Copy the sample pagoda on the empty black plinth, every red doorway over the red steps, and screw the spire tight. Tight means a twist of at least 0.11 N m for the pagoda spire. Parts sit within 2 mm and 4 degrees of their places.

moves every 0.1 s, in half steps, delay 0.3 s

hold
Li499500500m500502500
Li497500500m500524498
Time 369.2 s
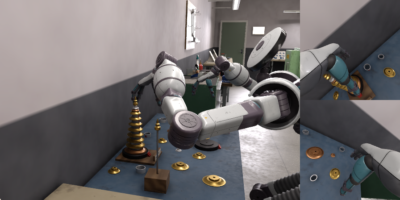C512 R595591739499600500412499547119t521486652i530630654m506630655e710593769 L499579618500600501588501453119t522514652i530370654m506370654e536583506

Li495500500m500554482
Li494500499m502566454
Li495500499m503547449
Lm502520464
hold
Lm500502492
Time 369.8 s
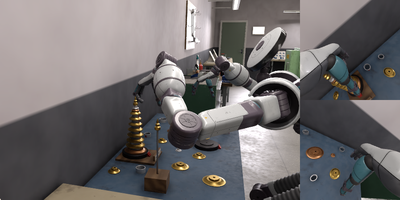C512 R595591739499600500412499547119t521486652i530630654m506630655e710593769 L499579618500600501588501453089t522514652i524373654m507436622e536583506

Lm500500494
Ri499500500m500498500
Ri497500500m500476498
Ri494500500m501446482
Ri493500499m502434454
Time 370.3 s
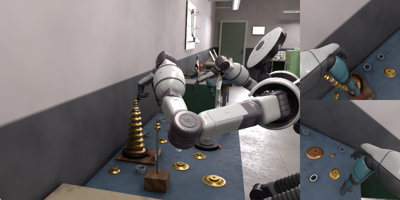C512 R595591739499600500412499547119t521486652i530630654m506630655e710593769 L499579618500600501588501453083t522514652i522376654m508446593e536583506

Rm502453449
Rm502480464
hold
Rm500498492
Ri499499500m500500494 Li499501500
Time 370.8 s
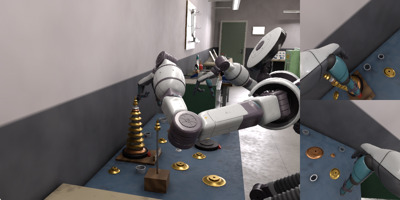C512 R595591739499600500412499547086t521486652i522626654m507559612e710593769 L499579618500600501588501453083t522514652i522376654m508446593e536583506

R500494500500500502500t500503501i499496500 L500494500500500502500t500497501i499504500
R500484500503500503500t500507501i500493500 L502484500501500506500t500493502i500506500
R502484500503500503500t500510501i500494499 L502484500t500490501i500506499
Rt500511501i500493499 Lt500489500i500506498
Rt500510500i500493499 Lt500490500i500506499
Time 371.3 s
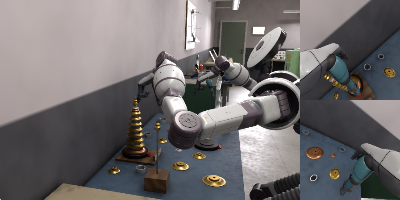C512 R595590739498600500412498547079t521488652i521619656m508554593e710593769 L499579618499600501588502453078t522512652i521382656m508446593e536582505

R498500500t500510500i500491500 L498500500t500490500i500508500
Rt500511500i500490496 Lt500490500i500510496
Rt500509498i501490490 Lt500490499i501511490
Rt500510492i502490485 L502498500t500491494i502510486
R502492500t502510486e504490499 L502492500500500502500t501490486i501505489e499502504
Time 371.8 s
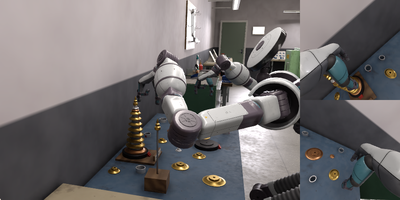C512 R595589739497600501412497547055t522505653i521607654m508554593e710593769 L499577618497600502588503453056t522495654i522393655m508446593e536582506

R502482500t502510482i501497492e506476499 L500482500t502490483i501503492e498502511
R500470500500500502500t501505490i501498495e508464498 L500470500t501495489i501502494e499494515
R500460500t500502498i500499500e506458499 L500460500t500497495i500499500e500482516
R500452500t500504500i500496500m500500498e500454498 L502452500t500496499i500503500m500500499e500476518
R500444500t500501498i500499499m500500501e496452499 L502444500t500499498i500501499m501500500e498470519
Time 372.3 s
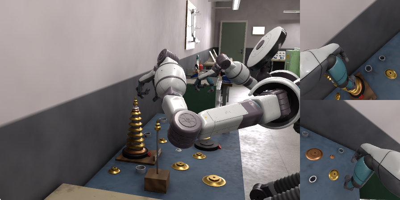C512 R595586739497600502412497547031t524522637i524594637m508554593e711588769 L499574618497600502588504453032t524478638i524406638m508446593e536582507

R500450500t500501500i500499499m500500501e498454499 L500450500t500499501i500502499e499468515
R500456500t501504499i501496498m500500498e500458498 L500456500t501496500i501505498m500500497e501470512
R500460500t501508499i502492497m500499496e501458498 L500458500t501491499i501509497m500501496e502470508
R500460500t501509495e503458497 L500460500t501491495m500500496e503468505
R500456500t500496498i499505500m500500503e501456498 L500456500t500504498i499495501m500500503e502466508
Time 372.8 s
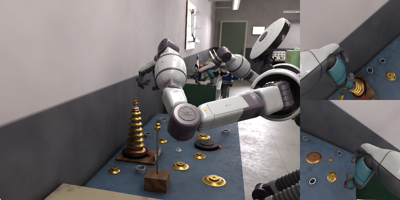C512 R595574739496600502412496547028t524524635i524591636m508554593e711578769 L499562618497600502588504453028t523476635i524408636m509446592e536576511

R500456500i498508502e501456498 L500456500e504466507
R500452500m500501503e501454498 L500454500e502462508
R500452500e501452498 L500454500e504462507
R500454500e503452497 L500454500500500502500e503462505
R500456500e503454497 L500456500e503462505
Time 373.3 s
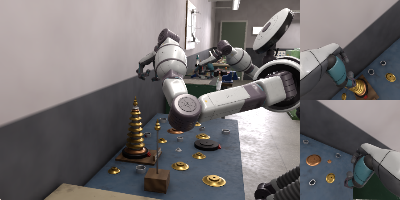C512 R595561739496600502412496547026t524526633i525591635m508554593e711565768 L499549618497600502588504453026t524474633i525409635m509446592e536565514

R500458500e503456497 L500456500e503462505
R500460500e505456497 L500458502e503464505
R500460500e505456497 L500458500e506464507
R500458500e505454497 L500458500e507464504
R500456500e507452496 L500458500e507462504
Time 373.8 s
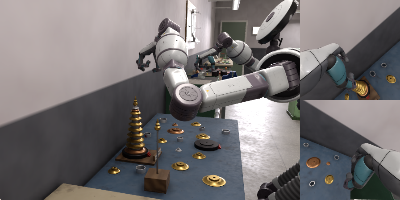C512 R595550739496600502412496547028t524524633i524592635m508554593e711555768 L499538618496600502588505453028t524476633i524408635m509446593e537557515

R500460500e507454496 L500464500e508466506
R500470500e511458493 L500472500500500498500e510472506
R500482500e513462493 L498484500e513478503
R498494500e509476496 L498496500e509494504
R498502500500500500500 L498504500e503506505
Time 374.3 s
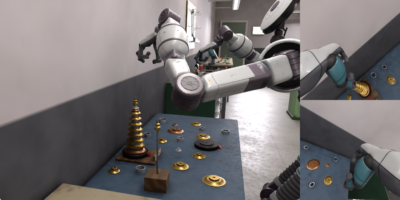C512 R595539739496600502412496547028t524524633i524592635m508554593e713542767 L499527618496600502588505453028t524476633i524408635m509446593e539547516

hold
R500496502
hold
hold
B495499506
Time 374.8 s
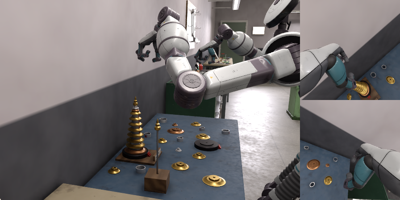C512 R595538739497600501412496547028t524524633i524592635m508554593e715537766 L499526618497600502588504453028t524476633i524408635m509446593e541546517

B484496520
B471492539
B460489553
B456488558
B459489554
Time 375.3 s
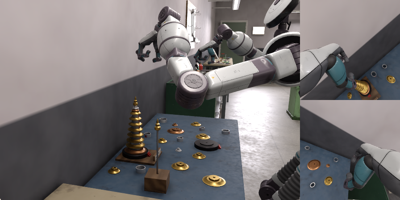C512 R593539735497600501410497544028t524524633i524592635m508554593e711537765 L500527611497600501590503456028t524476633i524408635m509446593e551546508

B469491541
B483495523
hold
hold
hold
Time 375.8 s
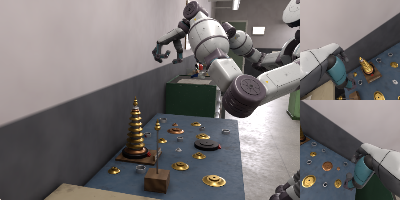C512 R592537711496600501404496528028t524524633i524592635m508554593e702537763 L523525572496600502596505473028t524476633i524408635m509446593e584546484

hold
hold
hold
hold
R496502501
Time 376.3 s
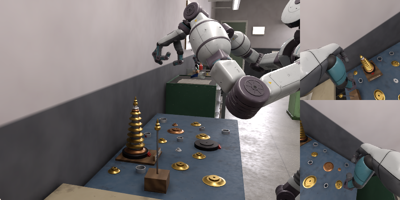C512 R589538711497600501404497526028t524524633i524592635m508554593e701537763 L522526572497600501596504474028t524476633i524408635m509446593e586546483

hold
hold
hold
L504502501498502500500
L505508503496510499500e503494493
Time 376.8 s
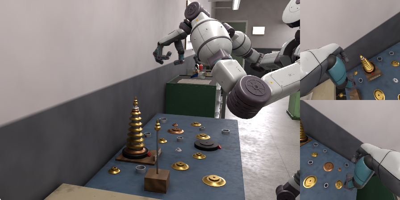C512 R590538711496600501404496526028t524524633i524592635m508554593e701537763 L522526571496600501596504474028t524476633i524408635m509446593e586546483

L509518504491518498500e507488484
L513524505485526499500e511480475
L521532503483534498500e514476470
L527542502481542496500e518472463
L533554499478548495500e525470455
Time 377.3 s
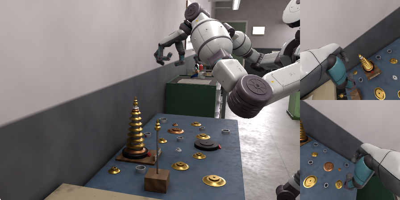C512 R590538711496600501404496526028t524524633i524592635m508554593e701537763 L524528572497600496594502465028t524476633i524408635m509446593e587543480

L537562491480552492500e529464450
L542570486481556490500e536464444
L548576479485558487500e542462441
L553578471488558484500e548462440
L558584466494556483500e552466441
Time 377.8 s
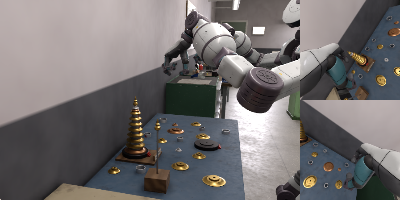C512 R590537711496600501404496526028t524524633i524592635m508554593e701537763 L531540571495598480575490434028t524476633i524408635m509446593e592537471

R500500500 L559584462500554482500e558468439
L562582459506550482500e562470440
L562574459510544483500e561472445
L563570461515538484500e562478449
L559564464519534485500e564482450
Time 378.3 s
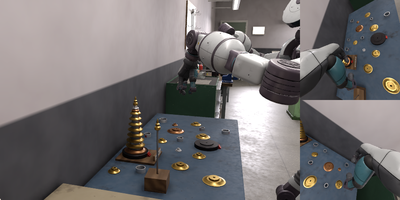C512 R590538711496600501404496526028t524524633i524592635m508554593e701537763 L547563562494596473526475407028t524476633i524408635m509446593e607526453

L556554467522528489500e562484457
L551550472522520491500e555490465
L544540477521514493500e550494470
L537532481519510495500e542494478
L529526485516508496500e535496482
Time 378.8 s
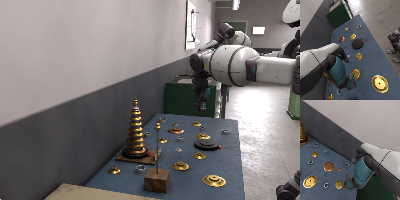C512 R590538711496600501404496526028t524524633i524592635m508554593e701538763 L562581553498599488493488401028t524476633i524408635m509446593e623521441

L522520489512504497500
L513512495508502498500
L507508496
hold
hold
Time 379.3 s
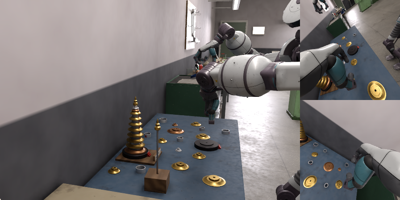C512 R590537711496600501404496526028t524524633i524592635m508554593e701537763 L570588550500600502486502401028t524476633i524408635m509446593e632521436

hold
R500500498
R499502494498498500500
R497506488494496499500
R496510482491496498500e502500501
R495514477487494499500e504498501
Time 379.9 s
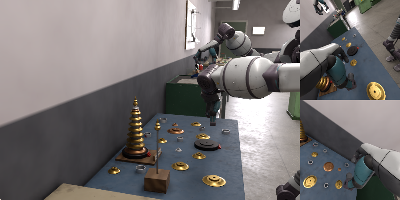C512 R590538711496600501404496526028t524524633i524592635m508554593e701537763 L571588550500600503485503401028t524476633i524408635m509446593e632521436

R495516470485494499500e504498501
R493518463481492498500e504500501
R494518456477492499500e506500501
R495518450471492499500e508500500
R496520446469490497500e508500500
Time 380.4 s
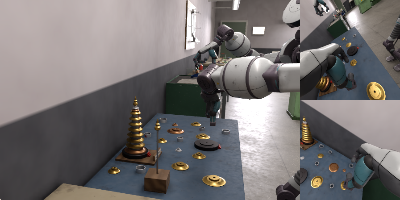C512 R589541704498600491402500522028t524524633i524592635m508554593e701537763 L571588550501600503485503401028t524476633i524408635m509446593e632521436

R495518442464490496500e506498501
R494516438460494495500e509498502
R495512435456496496500e508500500
R495504435452498495500e513498501
R496500437447500494500e515500501 L500500500
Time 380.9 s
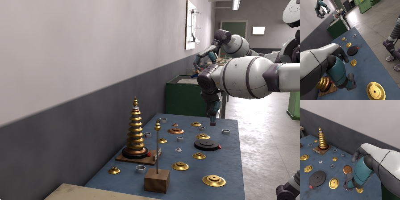C512 R588546689503593464401508512028t524524633i524592635m508554593e702537763 L571588550501600503485503401028t524476633i524408635m509446593e632521436

R492492440443502493500e515500501
R488486447440506491500e517500502
R484480457438512490500e515498501
R478476466435516486500e517500502
R469474481433522485500e515500501
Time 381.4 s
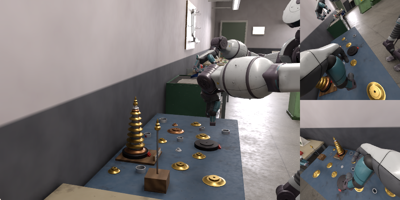C512 R586545672508572431402516506028t524524633i524592635m508554593e704538764 L571588550500600503485503401028t524476633i524408635m509446593e632521436

R458472497430528479500e513500501
R446474515424534472500e508502500
R433476528417540462500e502504500
R423482540412542449500e491506498
R422492545411538443500e483508498
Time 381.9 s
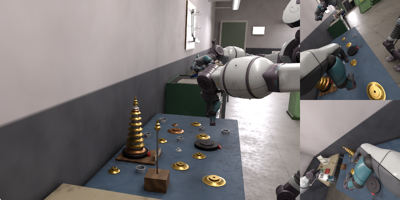C512 R579536663500521402406533507028t524524633i524592635m508554593e707537764 L571588550500600503485503401028t524476633i524408635m509446593e632521436

R423504547414534440500
R425516548416532439500
R427526550416530439500
R431540555417530441500
R435554554417530441500
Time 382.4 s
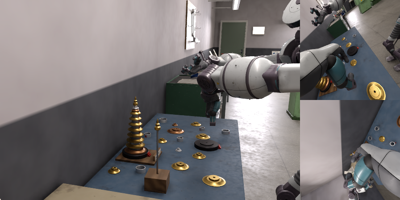C512 R558530674462456418432573493028t524524633i524592635m508554593e703539763 L571588550500600503485503401028t524476633i524408635m509446593e632521436

R441568555419530441500
R448576551419530441500
R455584545419530443500
R463586537422530446500
R472590531424532448500e470494495
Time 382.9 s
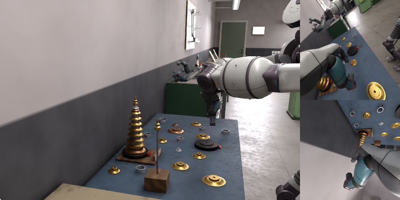C512 R537543692416449481469574440028t524524633i524592635m508554593e695542762 L571588550500600503485503401028t524476633i524408635m509446593e632521436

R479590525427532451500e468490495
R486588520430532453500e470490495
R491592514432532454500e470494495
R496584511435534458500e470492495
R504586507437536457500e472494494
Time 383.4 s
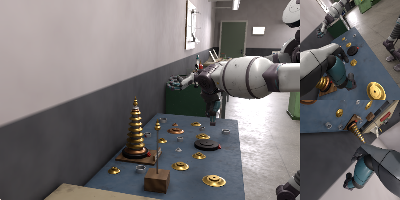C512 R529566703404492525474535410028t524524633i524592635m508554593e689542761 L571588550500600503485503401028t524476633i524408635m509446593e632521436

R507576503440536461500e472492494
R510574500442536462500e474492494
R512572499447538465500e474494494
R513564495451538466500e474492494
R517562494454538468500e476494493
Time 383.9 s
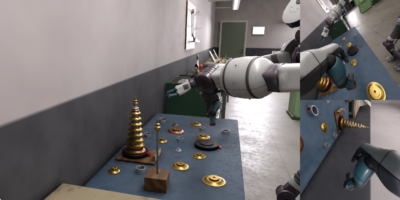C512 R529591706422548541450493413028t524524633i524592635m508554593e681541759 L571588550500600503485503401028t524476633i524408635m509446593e632521436

R518554496456536471500e480492494
R519550494461536474500e480492494
R519544494466534475500e480494494
R517540494470532476500e482496494
R515536494472532478500e482494494
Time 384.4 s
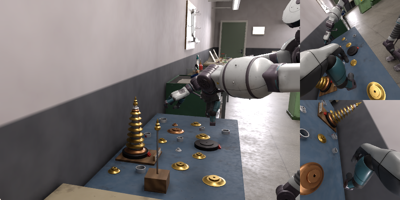C512 R535612705458586529418478447028t524524633i524592635m508554593e674539757 L571588550501600503485503401028t524476633i524408635m509446593e632521436

R515530494475530481500e485494495
R515528494479526482500e487496497
R513524495482524484500e489496496
R512518497485522487500e489494496
R510516498487520489500e491494498
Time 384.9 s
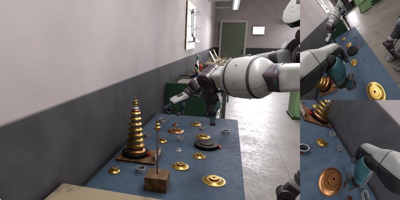C512 R541623702482598513403486478028t524524633i524592635m508554593e670538756 L571588550501600503485503401028t524476633i524408635m509446593e632521436

R508516498489516490500e493500497
R505510497492512494500e493498497
R506508499495508495500
R504506499497506497500
hold
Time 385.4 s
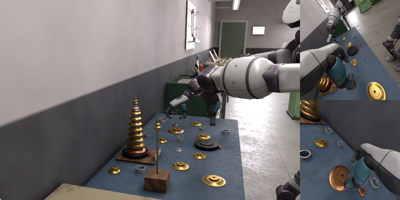C512 R543627701494600503400494496028t524524633i524592635m508554593e668538755 L571588550501600503485503401028t524476633i524408635m509446593e632521436

hold
hold
R500504500
R502510500498500499500
R502520500
R500530500
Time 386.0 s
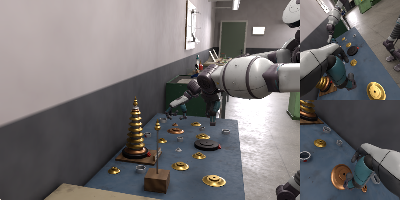C512 R544628701496600500400496501028t524524633i524592635m508554593e667538755 L571588550500600503485503401028t524476633i524408635m509446593e632521436

R500540502
R500546502
R502550501e494518493
R502546500
R500540500
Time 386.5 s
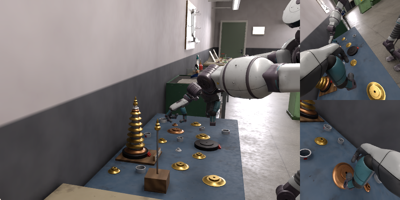C512 R544634701497600499400497501028t524524633i524592635m508554593e667541754 L571588550500600503485503401028t524476633i524408635m509446593e632521436

R500534498
R500524502
R502518500
R502516500
R502518500
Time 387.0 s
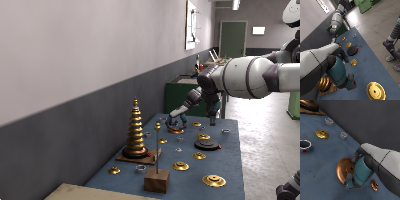C512 R545646701497600499400497501028t524524633i524592635m508554593e665546752 L571588550500600503485503401028t524476633i524408635m509446593e632521436

hold
Rt500499502
hold
hold
R502506501t500499501i500497501
R502494501i500495501
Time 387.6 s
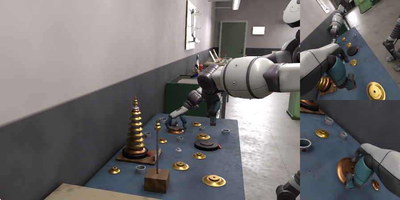C512 R545647701497600499400497501028t524525632i525592634m508554593e665547752 L571588550500600503485503401028t524476633i524408635m509446593e632521436

R502494501
Rt500503499i500498499m500500499
Rt500504499i500498498m500500498
Rt500505500i500497499m500500497
Rt500504500m500500497
Ri500495499m500500497
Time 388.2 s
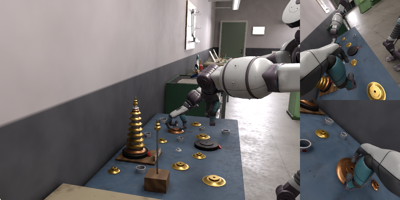C512 R545646701497600499400497501027t524525633i525589635m508554593e665546752 L571588550501600503485503401028t524476633i524408635m509446593e632521436

Rt500505499i501494498
Ri501493498m500500498
Rt500506499m500500498
Ri501492498
Rt500507498
hold
Rt501508498i502491497m500500499
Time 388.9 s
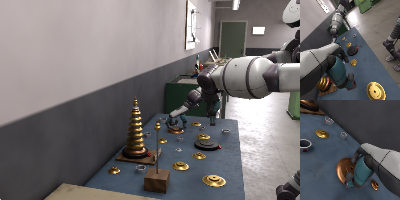C512 R545646701497600499400497501025t524527633i525590635m508555587e666546752 L571588550500600503485503401028t524476633i524408635m509446593e632521436

hold
Rt501509497i502489496m500500498
Rt500510497
hold
Rt500511497i501488496m500500499
hold
Rt501513496i502486495m500500498
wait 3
Rt501515495i502484494m500500499
hold
hold
Rt501516495i503483494m500501499
hold
Rt501518494i503482493m500501498
hold
Rt501519494i503481493
hold
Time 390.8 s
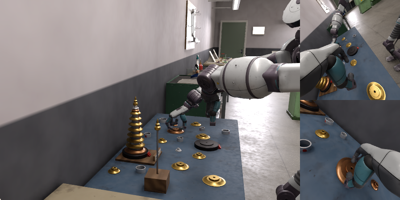C512 R545646701497600499400497501025t524527633i525590635m508556580e666546752 L571588550500600503485503401028t524476633i524408635m509446593e632521436

R500500500
R500496500
R500490500i503480492m500500499
R501476498500498502500e501482504
R504464491500494502500e504476507
R514456472500488500500
R528460451500480500500
R539464427500470500500
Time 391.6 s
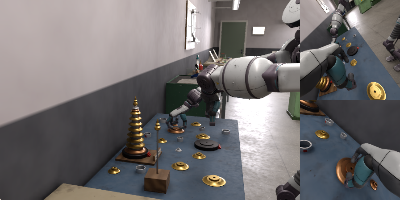C512 R545642701496600500400496499025t524527634i525589636m509556579e666543753 L570588550500600503485503401028t524476633i524408635m509446593e632521436

R550472413500462500500
R556478405500458500500e497478503
R556478403498458499500e490476500
R557478401498458499500e483476496
R557478401498458499500e478478493
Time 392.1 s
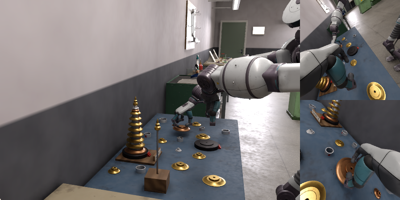C512 R556635682496600499404496471025t524527635i525589636m509556579e668539755 L571588550501600503485503401028t524476633i524408635m509446593e632521436

R554480403500458500500e473478492
R551484410500460498500e469482489
R541490427498468499500e471486488
R531496446498478499500e475490487
R518500469498486499500e484494491
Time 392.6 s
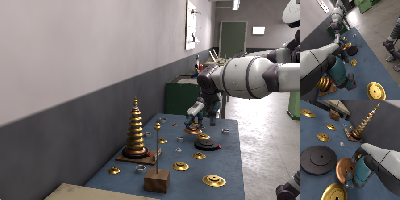C512 R569631658497600498419496441025t524527635i525589636m509556579e664535754 L571588550501600503485503401028t524476633i524408635m509446593e632521436

R507502486t502520492e490498494
R503502497500498500500e495500497
R502498500500500500500e500500500
R500496500
hold
